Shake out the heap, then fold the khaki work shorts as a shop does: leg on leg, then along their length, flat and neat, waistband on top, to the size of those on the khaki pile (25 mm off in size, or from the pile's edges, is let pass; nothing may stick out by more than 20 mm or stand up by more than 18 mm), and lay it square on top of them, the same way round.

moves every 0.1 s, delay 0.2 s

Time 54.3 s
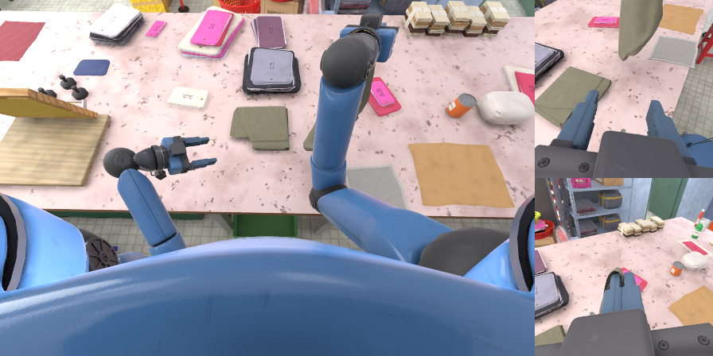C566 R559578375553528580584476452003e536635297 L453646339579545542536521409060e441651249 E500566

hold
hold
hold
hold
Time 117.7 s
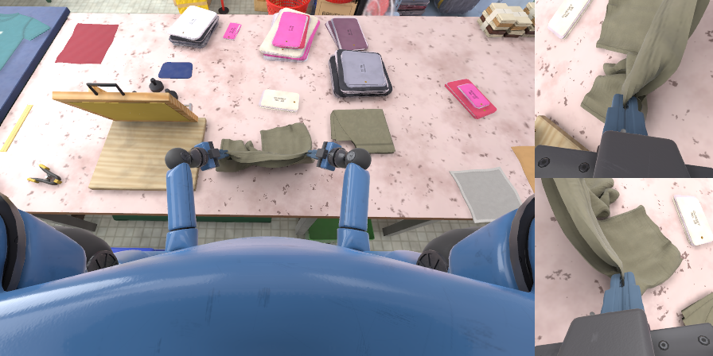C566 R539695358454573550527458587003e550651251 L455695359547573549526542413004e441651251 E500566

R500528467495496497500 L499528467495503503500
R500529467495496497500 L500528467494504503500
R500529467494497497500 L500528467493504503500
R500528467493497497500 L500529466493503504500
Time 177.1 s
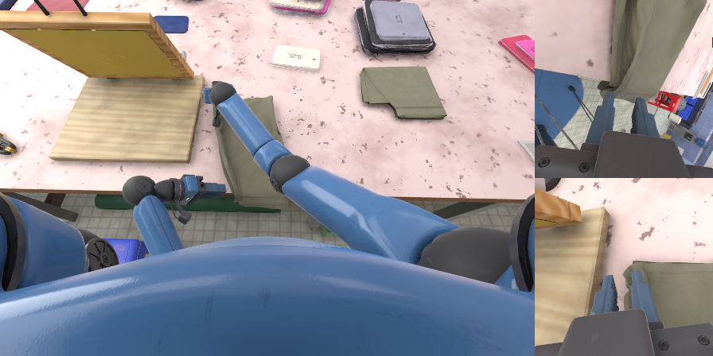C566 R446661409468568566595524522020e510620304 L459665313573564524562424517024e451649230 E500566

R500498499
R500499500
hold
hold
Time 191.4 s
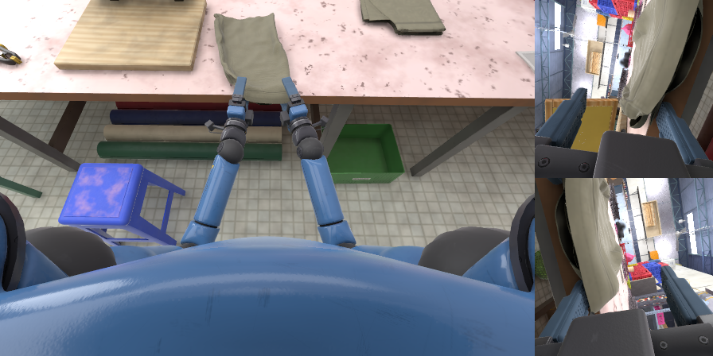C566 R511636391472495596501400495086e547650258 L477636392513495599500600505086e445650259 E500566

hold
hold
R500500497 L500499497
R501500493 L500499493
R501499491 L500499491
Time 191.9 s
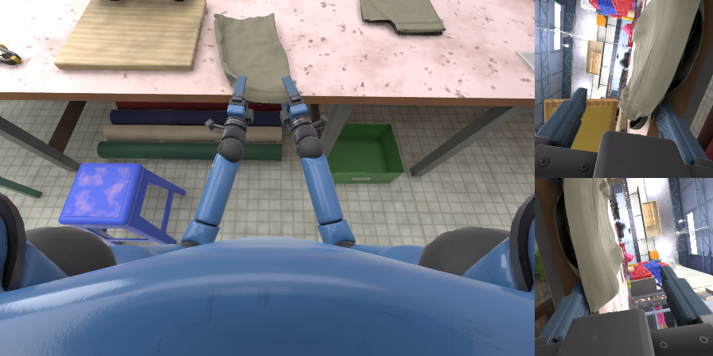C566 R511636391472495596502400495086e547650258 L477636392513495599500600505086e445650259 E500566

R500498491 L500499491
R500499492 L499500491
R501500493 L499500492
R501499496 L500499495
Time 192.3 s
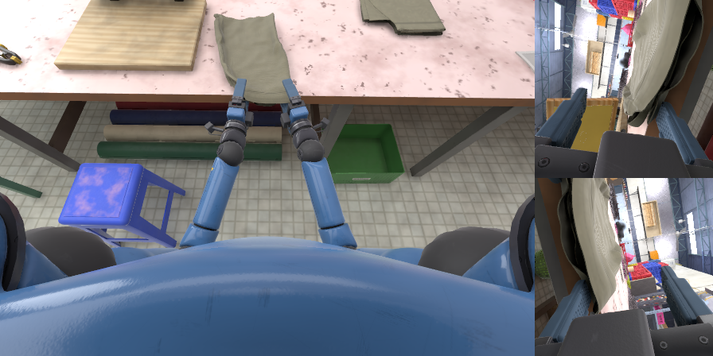C566 R511636388472495596501400495086e547651255 L477636389513495599500600505086e444651256 E500566

hold
R500500500
hold
hold
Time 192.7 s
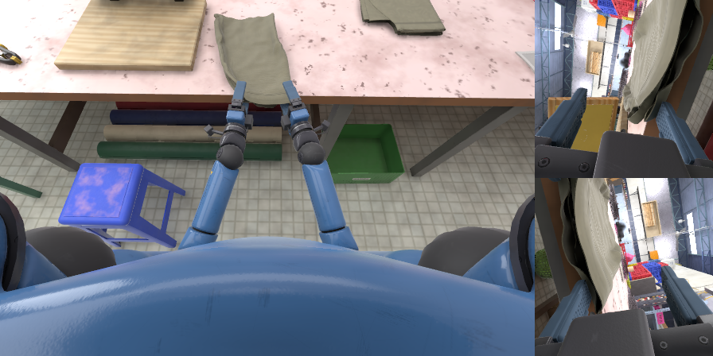C566 R511636386472495596501400495086e548651253 L477636387513495599500600505086e443651254 E500566

R500504499500500500460 L500504500500500500494
R500509499500500500460 L500509500
R500511500500500500460 L500511500
R500510500 L500510500
R500510500 L500510500500500500494
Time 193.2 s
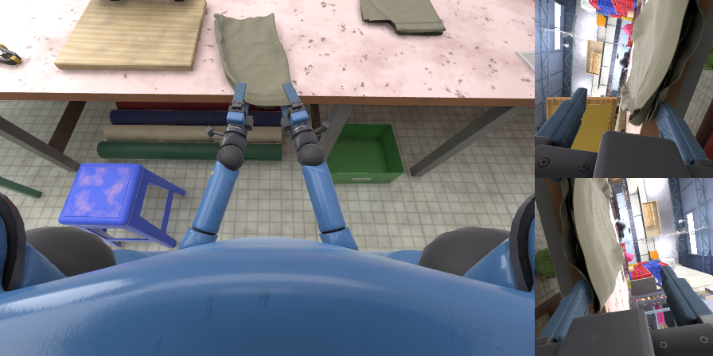C566 R511639386472495596501400495086e548651253 L477639387513495599500600505082e443651254 E500566

R500509500500500500460 L500509499
R500506500500500500465 L500506499500500500494
L500502500
L500500500500500500494
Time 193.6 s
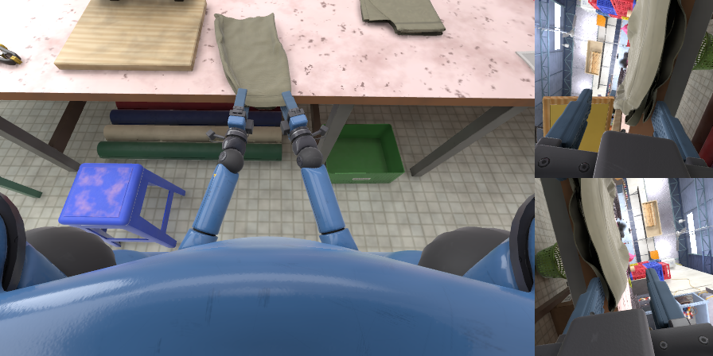C566 R511643386472495596501400495037e548651252 L477643387513495599500600505068e443651253 E500566

hold
L500500500500500500494
hold
L500499500500500500494
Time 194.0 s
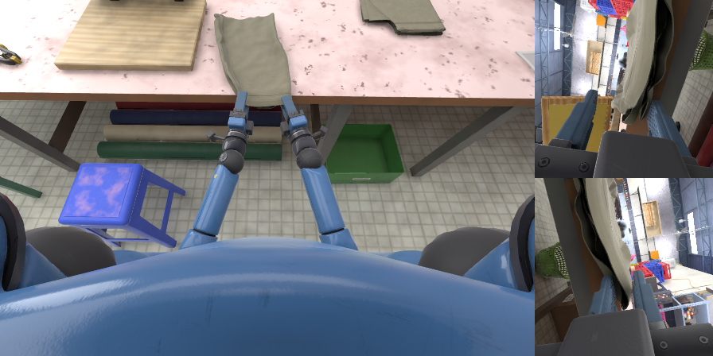C566 R511643386472495596502400495024e548651252 L477643387513495599500600505062e443651253 E500566

hold
L500499500500500500494
hold
L500500500500500500494
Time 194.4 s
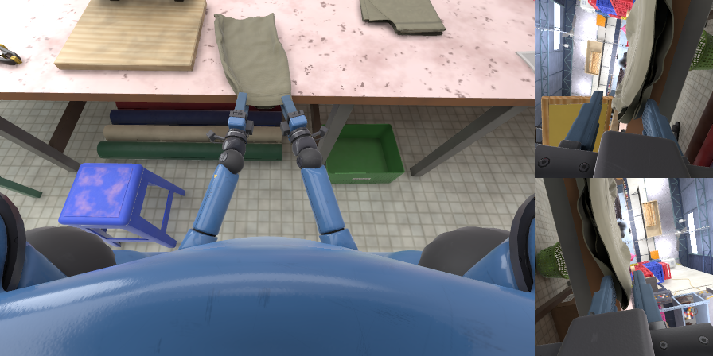C566 R511643386472495596502400495024e548651252 L477643387513495599500600505044e443651253 E500566

hold
L500500500500500500494
hold
L500499500500500500494
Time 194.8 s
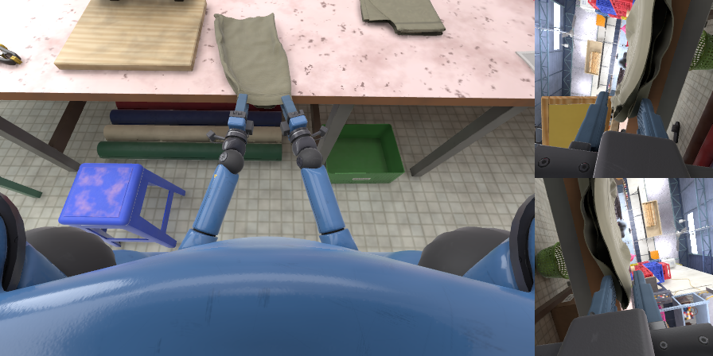C566 R511643386472495596502400495024e548651252 L477643387514495599500600505032e443651253 E500566

hold
L500500500500500500497
hold
hold
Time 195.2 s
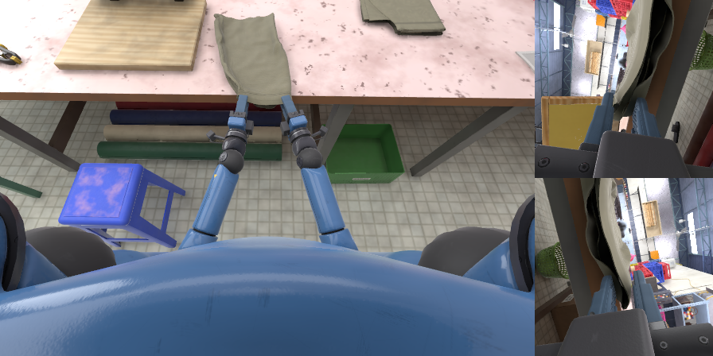C566 R511643386472495596502400495024e548651252 L477643387513495599500600505023e443651253 E500566

hold
hold
R500500500500500500528 L500499500501500500529
hold
hold
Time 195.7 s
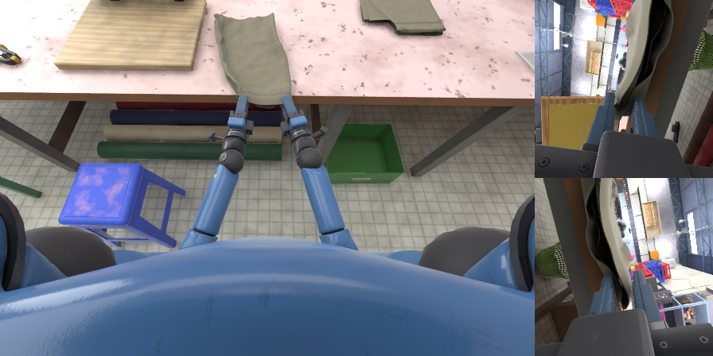C566 R511643386472495596502400495024e548651252 L477643387513495599500600505023e443651253 E500566

hold
hold
hold
hold
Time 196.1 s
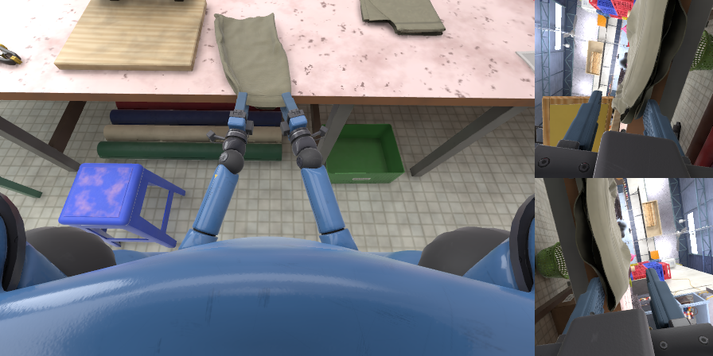C566 R511643386472495596502400495052e548651252 L477643387514494599500600506052e443651253 E500566

R500500503 L500500503
R500500507 L500501507
R499501509 L499501509
R499502509 L500501509
R499500508 L500501509
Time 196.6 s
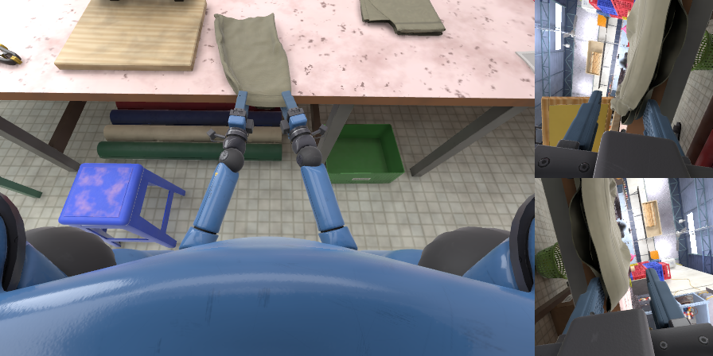C566 R511643388472495596502400495052e547651255 L477643389513494599500600506052e444651255 E500566

R500500507 L500500508
R500501504 L500500504
hold
L500500501
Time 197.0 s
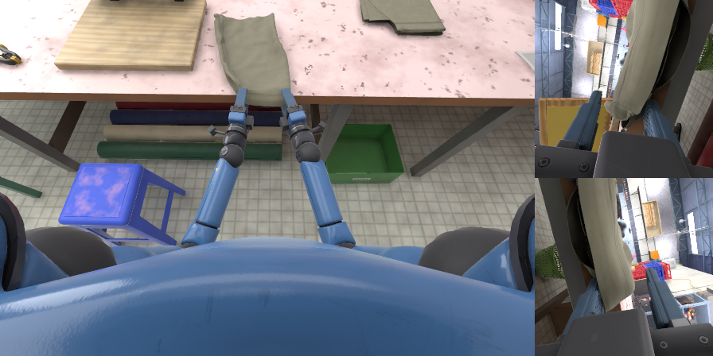C566 R511644391472495596502400495052e547650257 L477644392514494599500600506052e445650258 E500566

hold
R500499500 L500499500
R500497497 L501497497
R500495494 L501495494
R500494492 L501494492
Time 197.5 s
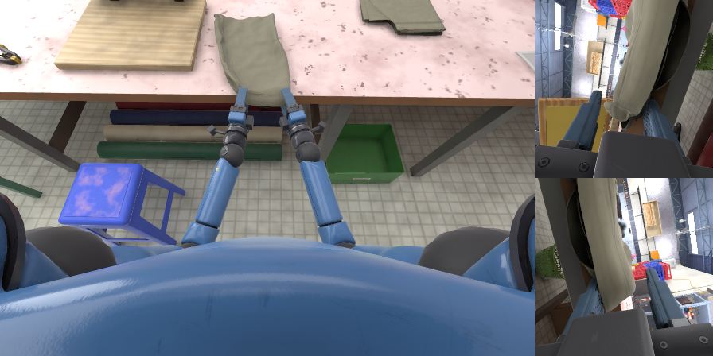C566 R511643391472495596502400495052e547650257 L477644392513494599500600506052e444650258 E500566

R501495492 L502494492
R501495492 L502494492
R500495493 L501494493
R500496496 L501497496
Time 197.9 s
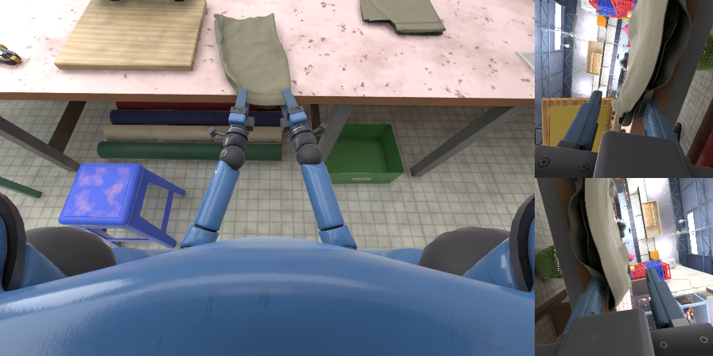C566 R511641387472495596501400495052e548651254 L478641388514494599500600506052e444651255 E500566

hold
L500500500
R500500500
R500500500500500500460
R500504501500500500460
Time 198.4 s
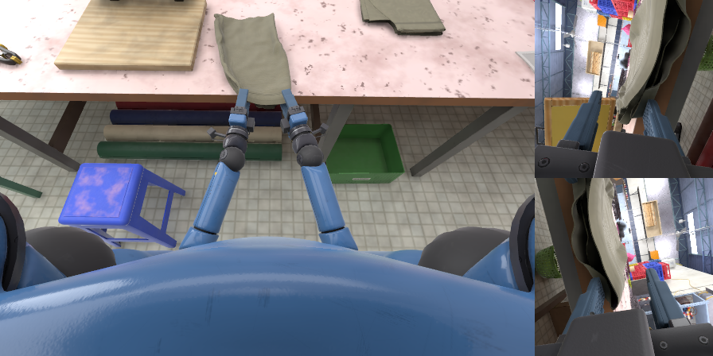C566 R511640386472495596502400495052e548651253 L478640387513494599500600506052e443651254 E500566

R500507502500500500460
R500509502500500500460
R500508502500500500466
R500505501
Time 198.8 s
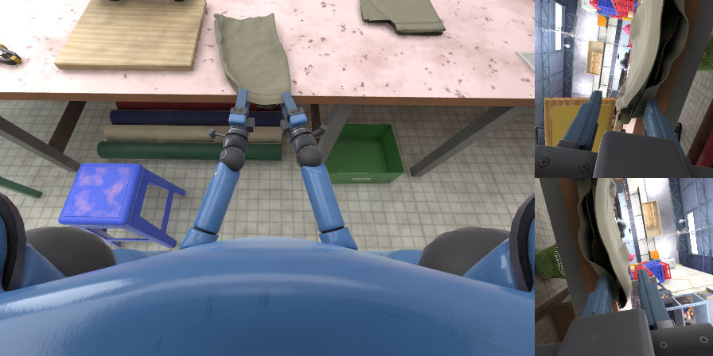C566 R511643387472495596502400495019e548651253 L478640387513494599500600506052e443651254 E500566

hold
hold
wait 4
L499502497499500500528
R500499499 L499504495498501500500
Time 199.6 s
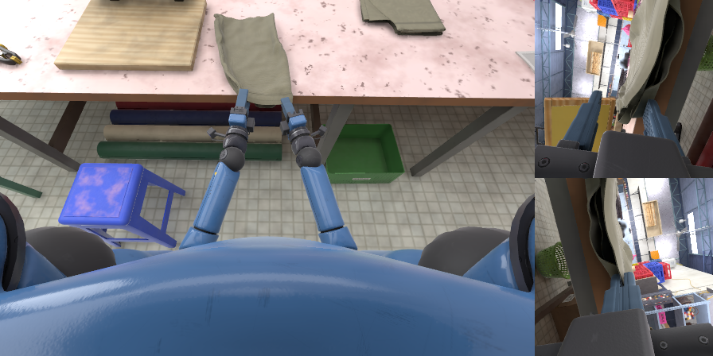C566 R511644387472495596502400495003e548651254 L478640387513494599500600506052e443651254 E500566

L499506493498502500500
R500499499 L500508491498503500500
R500498499 L501510488497504500500
R500498499 L502510488497506500500
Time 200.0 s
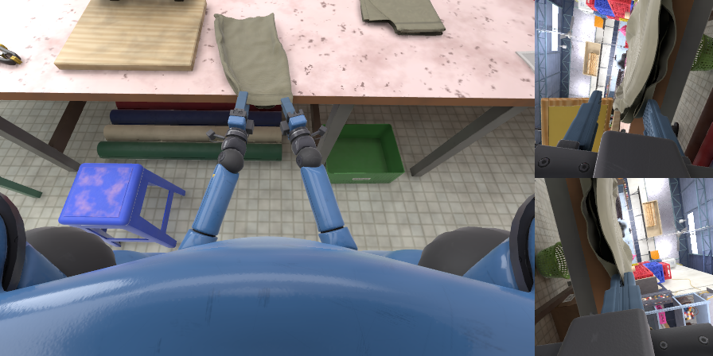C566 R511644387472495596501400495003e548651253 L478643385516497599500600503063e442651251 E500566

R500498499 L504507490499507501500
L506505492500507501500
R500499499 L506504493500506500500
L505504493500506500500
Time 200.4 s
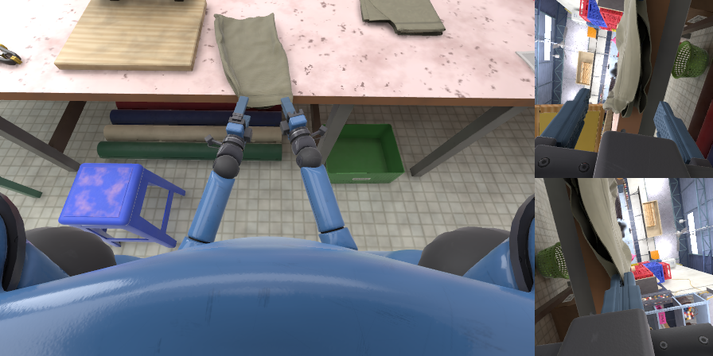C566 R511643387472495596501400495003e548651253 L479647380524500597499600500080e441651247 E500566

R500499500 L506503495500507500500
R500498500 L507502497500507500500
R500498499 L507501498500506500500
L509501499500507500500
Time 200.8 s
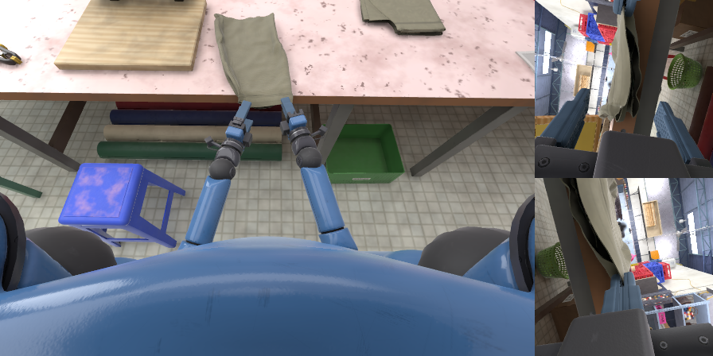C566 R511643387472495596501400495003e548651253 L481648378534500594500600500080e441651246 E500566

R500498499 L512500501500508500500
L512499502500508500500
L510499502500506500500
R500499500 L506499502500503500500
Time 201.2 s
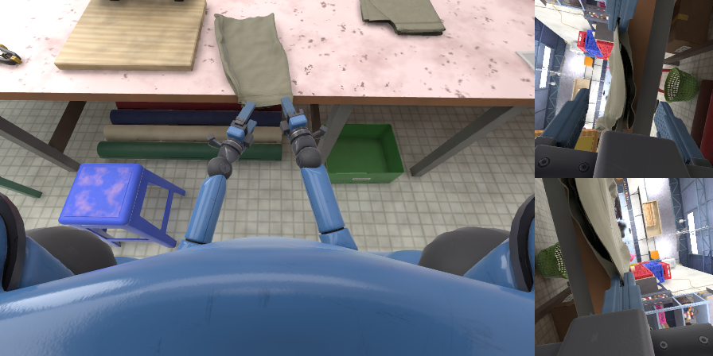C566 R511642386472495596502400495003e548651253 L486649378544500590500600500080e441651248 E500566

hold
L501500499500501500500
L500500499
hold
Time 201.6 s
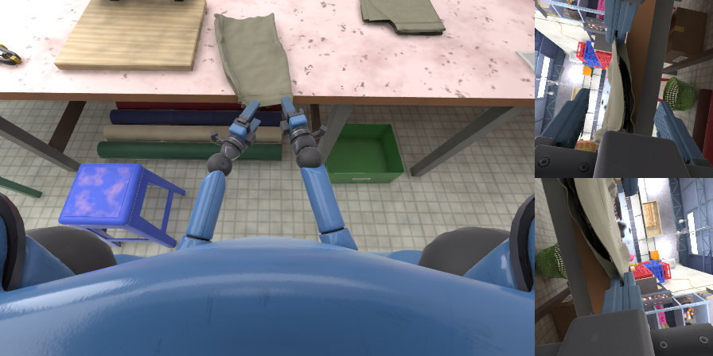C566 R511642386472495596502400495003e548651253 L488648378547500588500600500080e442651249 E500566

L500499500500500500460
L500497498499499501460
L500492495497498501460
L499487493496497502500
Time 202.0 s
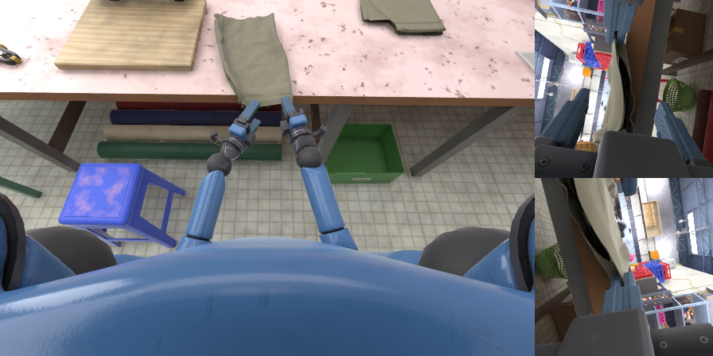C566 R511642386472495596502400495003e548651253 L488648378548500588499600500080e441651249 E500566

L498483492495496503460
L497481492493496503460
L494478493491494503460
L491475496490491504500
